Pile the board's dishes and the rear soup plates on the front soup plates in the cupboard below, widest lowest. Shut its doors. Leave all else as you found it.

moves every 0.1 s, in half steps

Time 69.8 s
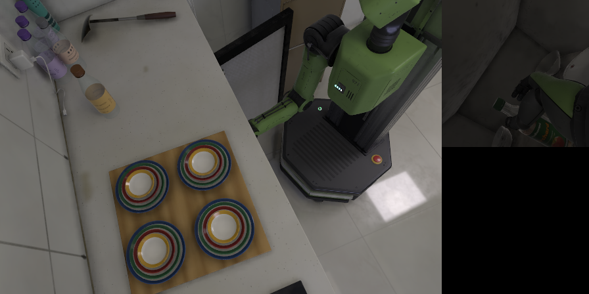C564 R453766347473500404404503527046t515517624i524577625m507578625r490541566e548782430

R487502479
R483500474
R483498474
R484500475
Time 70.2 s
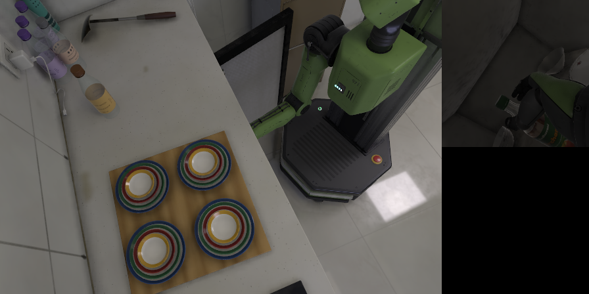C564 R450766342473500404404503527047t515516624i524578625m507578625r490541566e545781425

R485500473
R485498473
R486498476
R492498486
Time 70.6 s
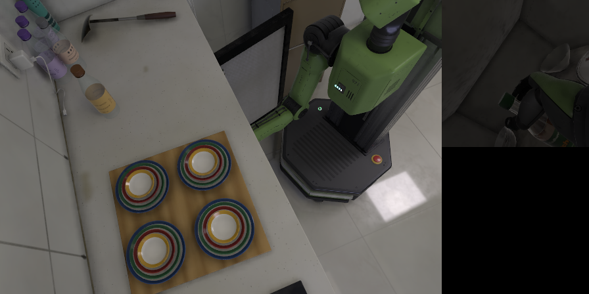C564 R447766337473500404404503527047t515516624i524578625m507578625r490541566e542780419

R499500495501500498500
hold
R498500499500500500500t500504500i500496500m500497500
R498500499t500505500i500495500m500496500
